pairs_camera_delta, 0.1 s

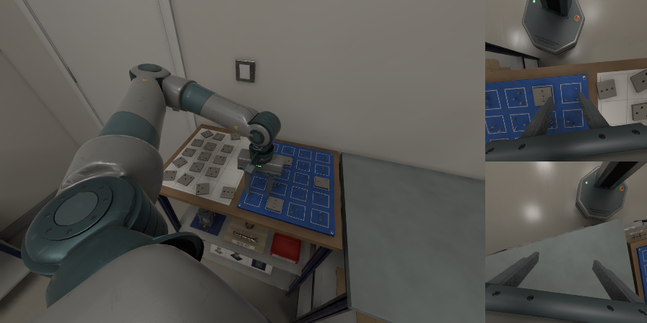R 570 224 242, 0 71 70, -72 -48 49, 128. L 54 104 635, 1 71 70, -96 -18 20, 58. Base. Head 44 44. Camera 582, 0 -71 -70

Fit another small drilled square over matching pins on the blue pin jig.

R: position x=+0 y=+0 z=+0 rotation rx=+0.0 ry=+0.1 rz=-0.1 | L: position x=-59 y=-11 z=+19 rotation rx=-0.1 ry=-2.4 rz=-1.6 | base forward=+0 left=+0 turn_left=+0.0
